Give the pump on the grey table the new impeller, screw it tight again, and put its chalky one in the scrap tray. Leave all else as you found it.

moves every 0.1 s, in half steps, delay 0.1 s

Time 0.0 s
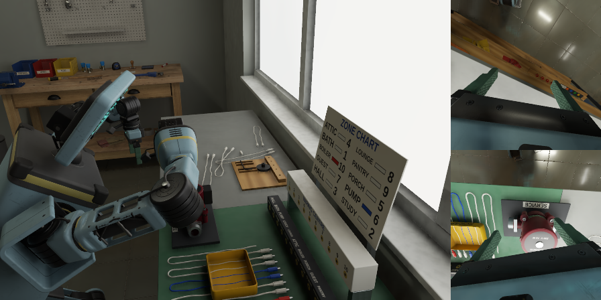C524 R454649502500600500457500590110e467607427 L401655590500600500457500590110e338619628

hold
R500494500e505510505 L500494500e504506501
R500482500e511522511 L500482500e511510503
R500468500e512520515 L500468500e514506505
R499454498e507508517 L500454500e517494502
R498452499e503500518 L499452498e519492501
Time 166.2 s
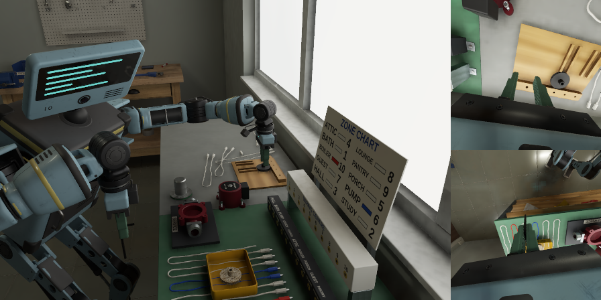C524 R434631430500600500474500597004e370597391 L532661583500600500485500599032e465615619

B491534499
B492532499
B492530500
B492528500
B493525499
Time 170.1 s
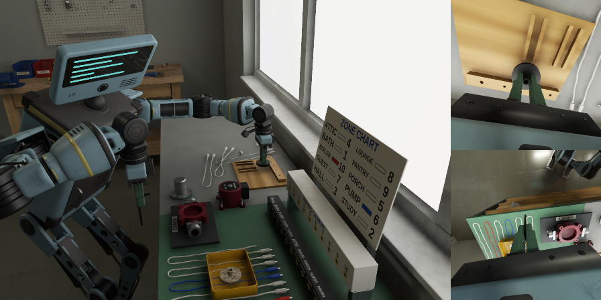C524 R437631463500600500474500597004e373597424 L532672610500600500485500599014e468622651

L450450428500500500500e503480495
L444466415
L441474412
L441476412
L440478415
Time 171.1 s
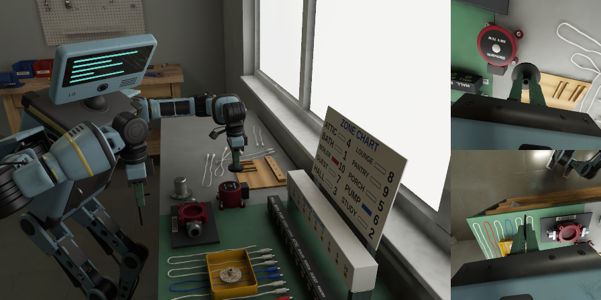C524 R437631463500600500474500597004e373597424 L501657565501600500485500599014e472616637

L441500410e509500433
L441500410e506500430
L439500411e503498427
L439500411
L441500410
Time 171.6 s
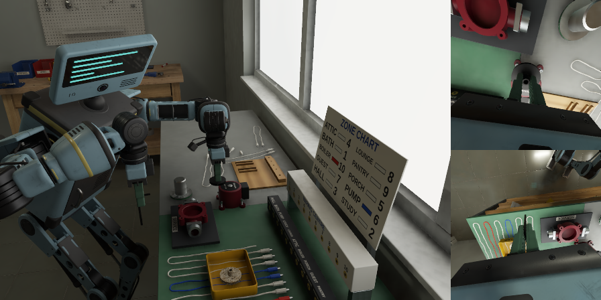C524 R437631463500600500474500597004e373597424 L484658541501600500485500599014e474615618

L441500412
L442500414
L445500417
L453500432e481494437
L466500451e485488452
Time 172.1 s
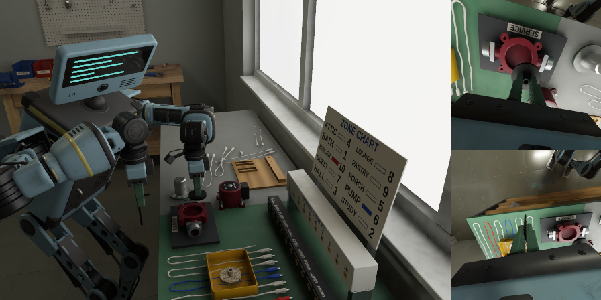C524 R437631463500600500474500597004e373597424 L468658517500600500485500599014e471615595

L483500474e491494475
hold
hold
hold
L500522500
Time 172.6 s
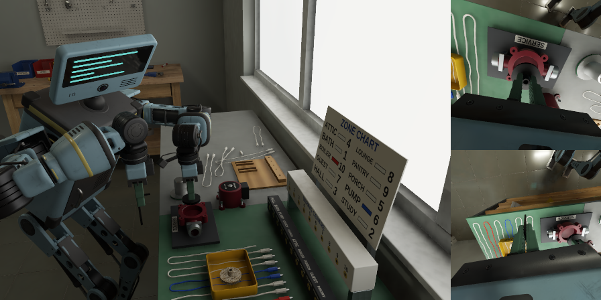C524 R437631463500600500474500597004e373597424 L465658513500600500485500599014e468614588

L502544499
L502554499
L500552500
L500542500
L501530502
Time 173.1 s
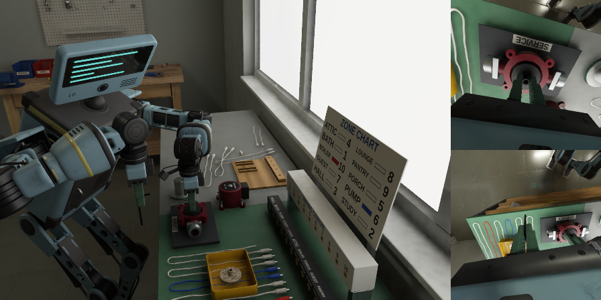C524 R437631463500600500474500597004e373597424 L465670512500600500485500599014e468620589

L500516500
L500504500
hold
hold
L500502500500500500518
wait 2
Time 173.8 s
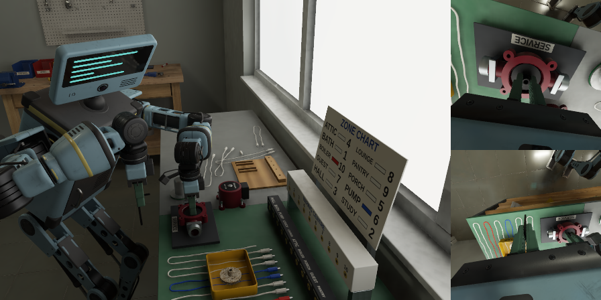C524 R437631463500600500474500597004e373597424 L465672513501600500485500599015e468622589

hold
hold
hold
L500492500
L500474500
L500458500
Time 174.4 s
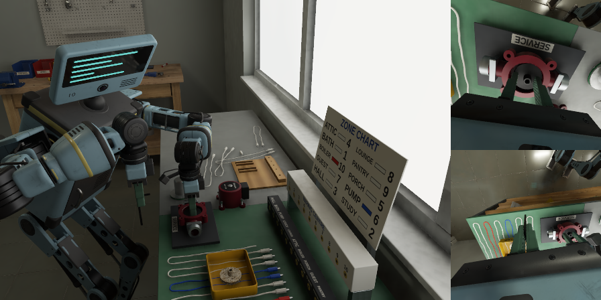C524 R437631463500600500474500597004e373597424 L465671513501600500485500599032e468622589

L498452501
L500462500
hold
L500498500
hold
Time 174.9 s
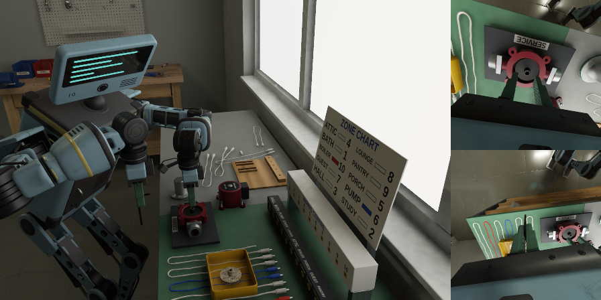C524 R437631463500600500474500597004e373597424 L465662513501600500485500599032e468618589

hold
L487498537500500500540e512498538
L474498573500500500540e522498567
L468498597500500500540
L464500607501500502540
L463498609501500502539
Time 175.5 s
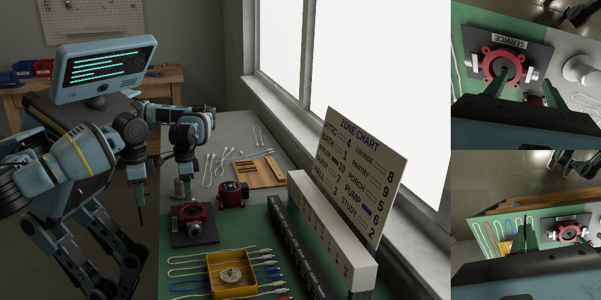C524 R437631463500600500474500597004e373598424 L460662529501600499485501599078e472618601

L461498610
L460500608
L463502601e495498590
L472508580
L481514555
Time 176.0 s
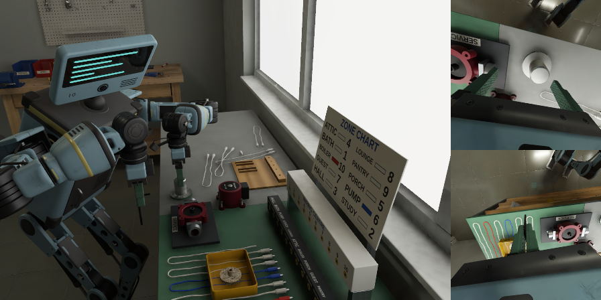C524 R437631463500600500474500597004e373598424 L450662557500600499485501599110e474620627

L491512527
L496504509
hold
L500500500
L500506500
L502530499
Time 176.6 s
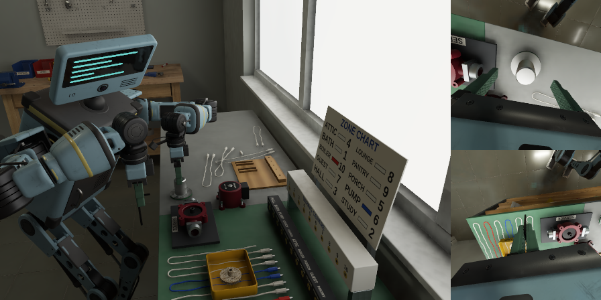C524 R437631463500600500474500597004e373598424 L448664562500600500485500599110e473621634

L504554501502500499500
L504568501
L502570499
L500560500
L500542500
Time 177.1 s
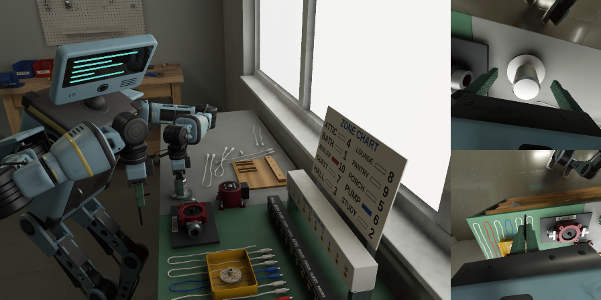C524 R437631463500600500474500597004e373597424 L449678562500600501485499599110e472629635

L502522499
hold
hold
hold
L500500500500500500465
hold
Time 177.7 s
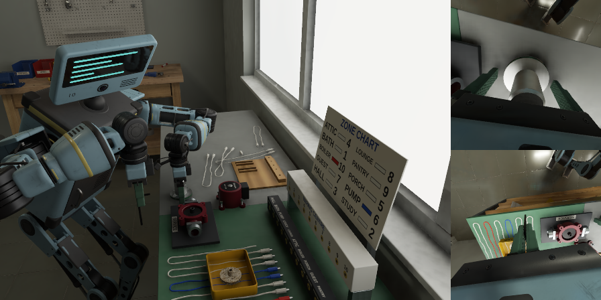C524 R437631463500600500474500597004e373597424 L449684562500600501485499599110e471632635

hold
hold
hold
hold
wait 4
L498488501
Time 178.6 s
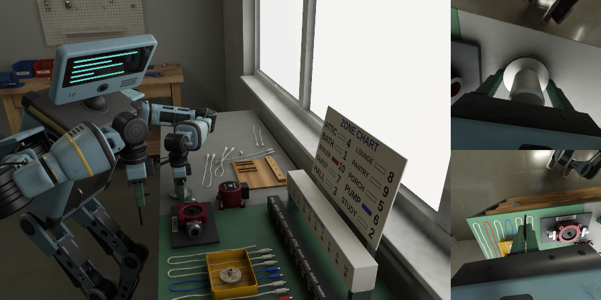C524 R437631463500600500474500597004e373597424 L449684562500600501485499599087e471632635

L498464501
L505440486e510464485
L513426463e515454463
L520424443
L524432427
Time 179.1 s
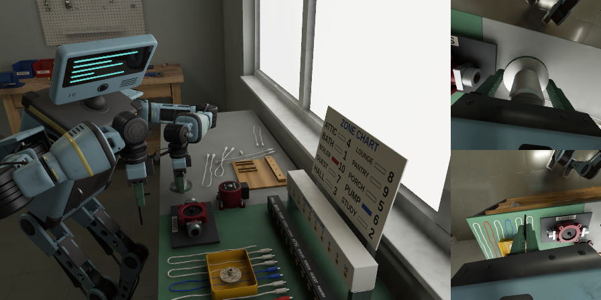C524 R437631463500600500474500597004e373597424 L451671557500600501485499599087e473626631

L526450419
L528466412
L530480409
L531492407
L532498409498500499500
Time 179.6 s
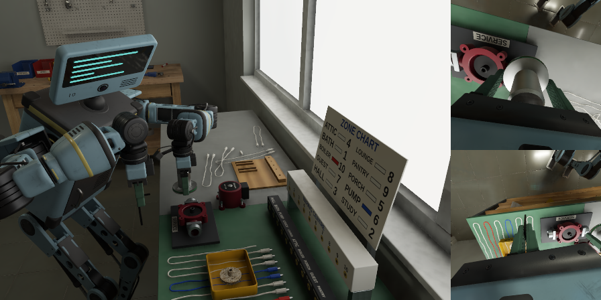C524 R437631463500600500474500597004e373597424 L458661534500600501485499599087e474619610

L529500414e484490426
L526500425e483490436
L521500441e484492448
L514498461e489492466
hold
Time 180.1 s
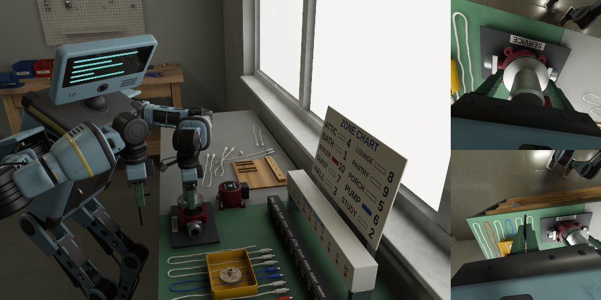C524 R437632463500600500474500597004e373597424 L465662514500600500485500599087e469617590

hold
L501498502
hold
L500500500
L500500500
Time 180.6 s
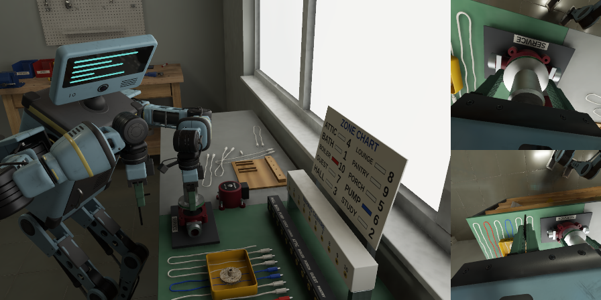C524 R437631463500600500474500597004e373598424 L465662513500600500485500599087e468617589

L500502500
L502502499
L502504499
L500506500
L500506500
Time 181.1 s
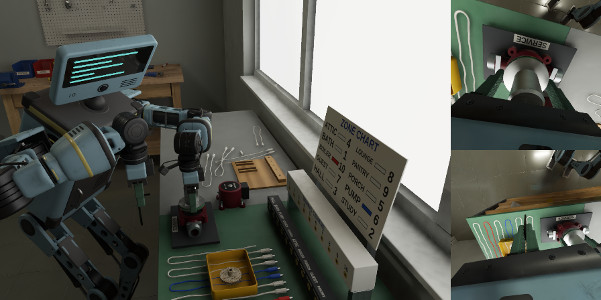C524 R437631463500600500474500597004e373598424 L465664513500600500485500599087e468618589

L500506500
L500506500
L498508501
L498508501
L500506500
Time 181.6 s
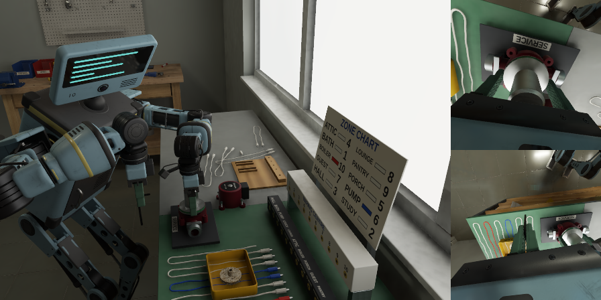C524 R437631463500600500474500597004e373598424 L465667512500600500485500599087e468620589

L500496500
hold
hold
hold
hold
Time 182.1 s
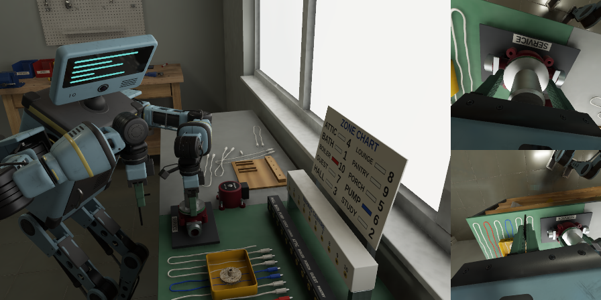C524 R437631463500600500474500597004e373598424 L465667512500600500485500599087e468620589

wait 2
L502496501
L501496502
L499496502
L496498501
L496498499
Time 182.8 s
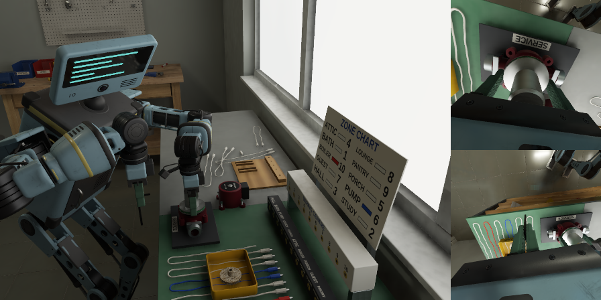C524 R437631463500600500474500597004e373598424 L465667513500600500485500599087e468620589

hold
L499496496
hold
L501496498
L504496499
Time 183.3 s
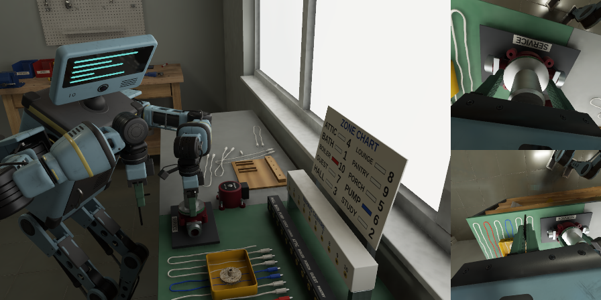C524 R437631463500600500474500597004e373598424 L465667512500600500485500599087e468620588

hold
L501496502
L501496504
L499496504
L496498501
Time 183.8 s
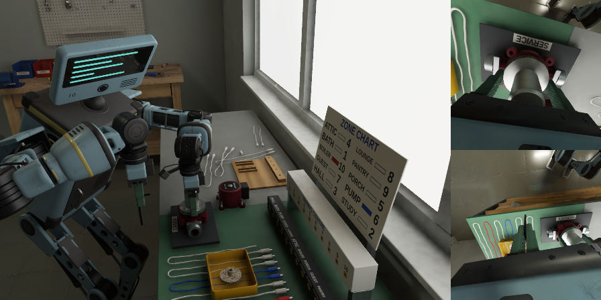C524 R437631463500600500474500597004e373598424 L466667513500600500485500599087e468620589

hold
L498498499
L499498498
L500498500
L501498502
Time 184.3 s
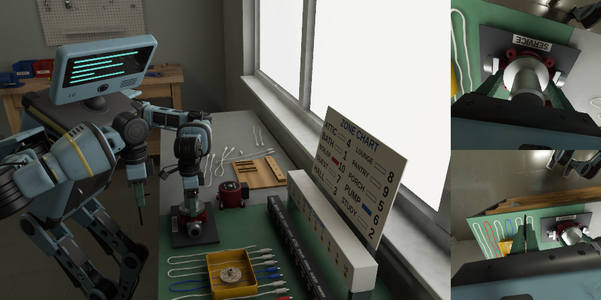C524 R437631463500600500474500597004e373598424 L465668512500600500485500599087e468620589

hold
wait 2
L500494500
L500492500
hold
hold
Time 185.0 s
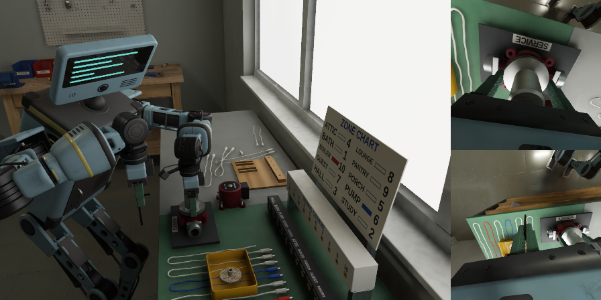C524 R437631463500600500474500597004e373598424 L465668513500600500485500599087e468620589

hold
hold
L500500500
L500502500
L500504500
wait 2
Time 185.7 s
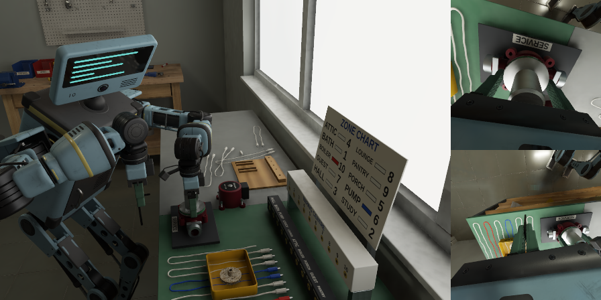C524 R437631463500600500474500597004e373598424 L465669512500600500485500599087e468621589

hold
L498498501
hold
L500502500
L499504498
L499508498
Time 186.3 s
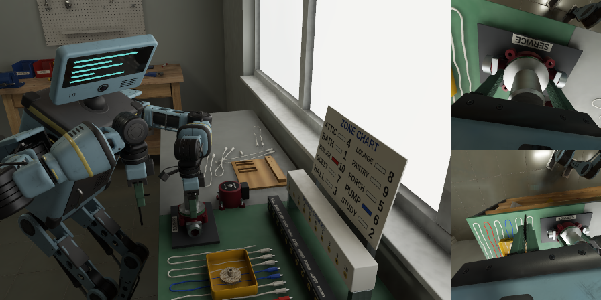C524 R437631463500600500474500597004e373598424 L465669512500600500485500599087e468621589

L500496500
hold
L500496500
hold
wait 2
L500496500500500500523
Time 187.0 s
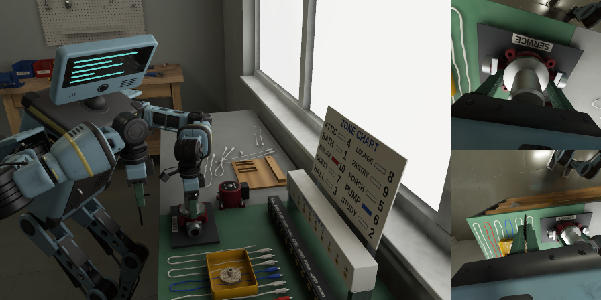C524 R437631463500600500474500597004e373598424 L465670512500600500485500599087e468622589

L498500501
hold
hold
hold
hold
L500500500
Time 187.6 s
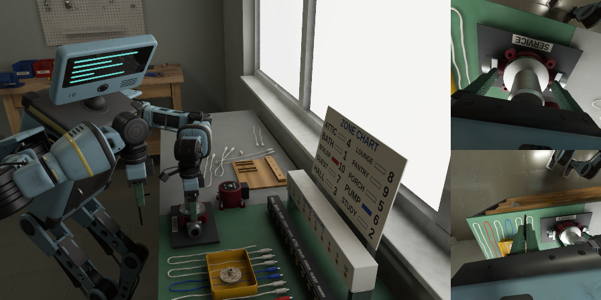C524 R437631463500600500474500597004e373598424 L465670512500600500485500599110e468622589

L500478500
L500444500
L506416507
L516406521e506444513
L536426542e512438544
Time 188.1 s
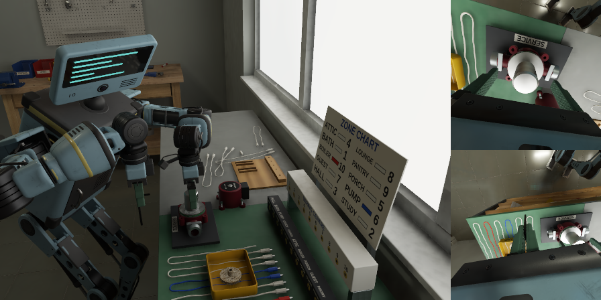C524 R437631463500600500474500597004e373598424 L466656513500600500485500599110e468616589

L557458566e517460566
L569484581e519488578
L573496586e516502583
L572498584e511502580
L572500582500500500500
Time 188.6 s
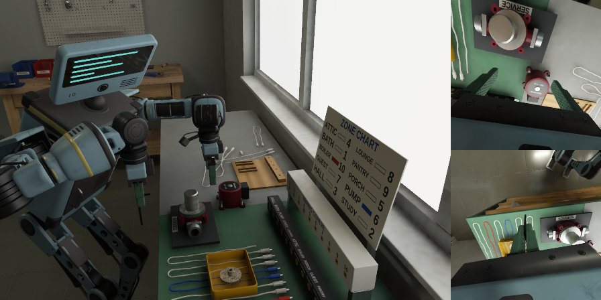C524 R437631463500600500474500597004e373597424 L483648533500600500485500599110e473608605

L563518572
L551548559
L530564535
L512562513500500500500
L502542501
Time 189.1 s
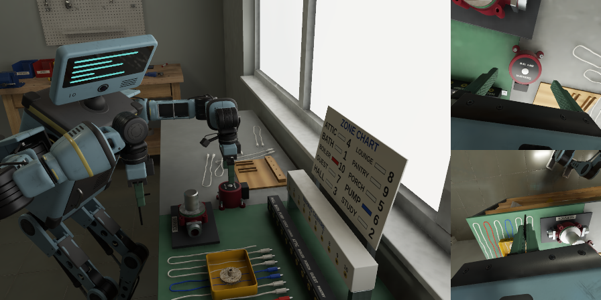C524 R437631463500600500474500597004e373598424 L496658548500600500485500599110e474614620

L499518498
hold
hold
L500504500
L502524499
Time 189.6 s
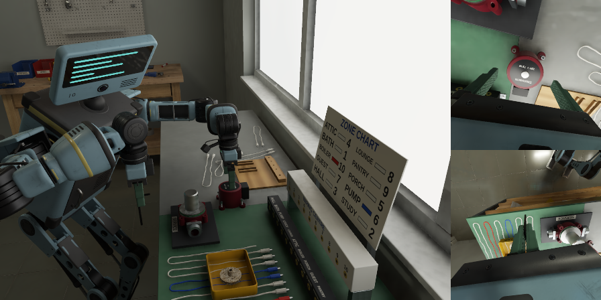C524 R437631463500600500474500597004e373598424 L496662548500600500485500599110e474617621

L504546499e500514500
L504556499
L501556498
L499548498
L500534500
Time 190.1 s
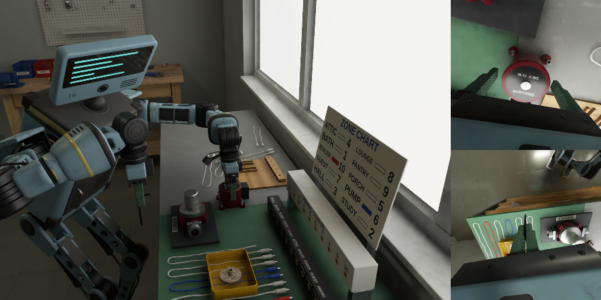C524 R437631463500600500474500597004e373598424 L497675548500600500485500599110e474621621

L500518500
hold
hold
L500500500500500500464
hold
hold
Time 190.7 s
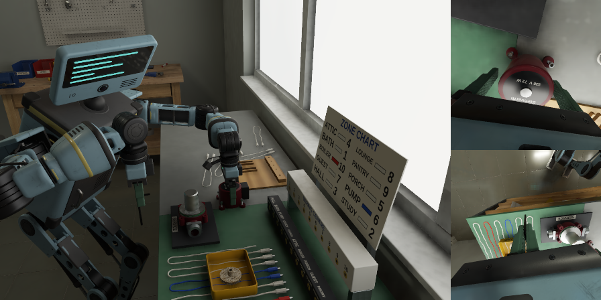C524 R437631463500600500474500597004e373598424 L497678548500600500485500599102e474624621

hold
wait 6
L500496500
L500474500
L498446499
L497412495
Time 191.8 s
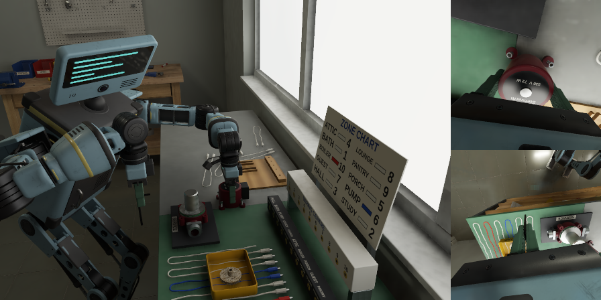C524 R437632463500600500474500597004e373598424 L497677548499600500485500599086e474623621

L489390489500502500500e503444487
L482388480e501442479
L476394471501504498500e498446469
L470402466e497452464
L465406462499504498500e494438460
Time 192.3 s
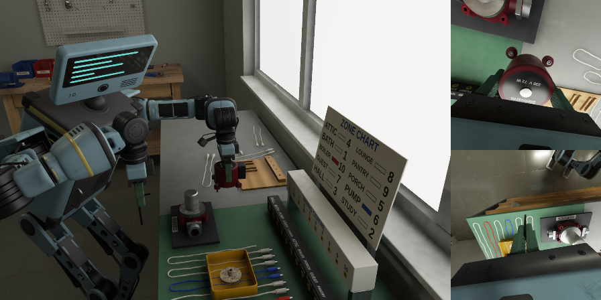C524 R437631463500600500474500597004e373597424 L493652544499600500487500599086e474611616

Re500500500 L454426450500504500500e489436457
L444444438500504500500e486448446
L436472430500504500500e486472438
L435486426499504498500
L435496426499504498500
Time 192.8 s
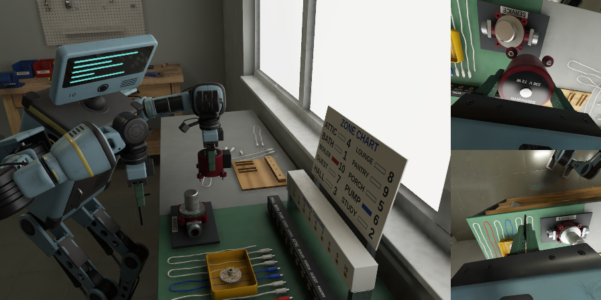C524 R437632463500600500474500597004e373598424 L480636529499600500490500600086e471598603

L438494432500504500500
L451500449
L468504465500502500500
L485502483
hold
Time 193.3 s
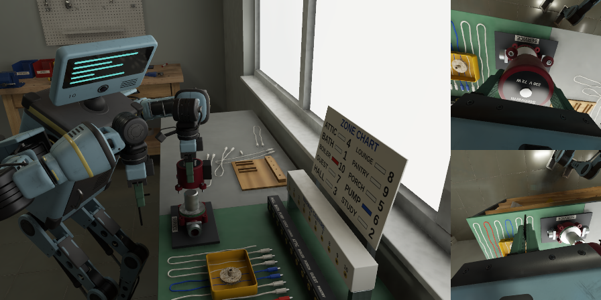C524 R437631463500600500474500597004e373598424 L465638513499600501493499600086e466599588

hold
L501492502499500498500
hold
L498496501
L499514502499498498500
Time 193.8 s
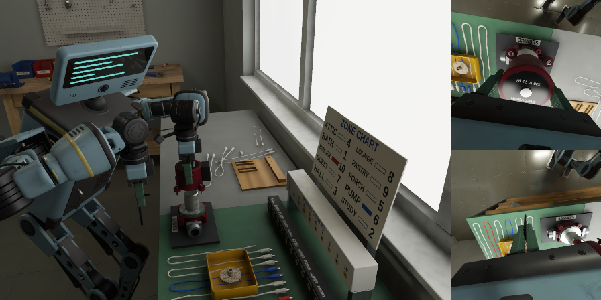C524 R437631463500600500474500597004e373598424 L465638512500600500494500600086e466599587

L501534502499496498500
L501546502e508522506
L500550500e505524505
L500550500500500500500e505528503
L500548500e503524505
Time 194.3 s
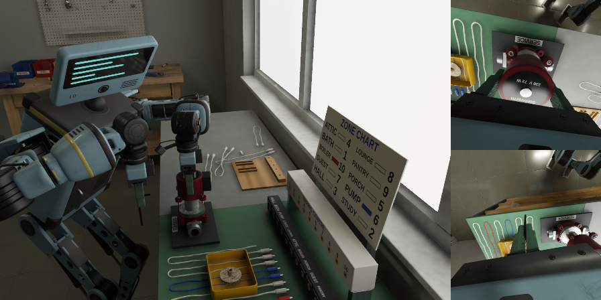C524 R437632463500600500474500597004e373598424 L465649513500600500492500600086e468604588

L500542500e502524501
L498534501e502520499
L498518501e501506504
hold
hold
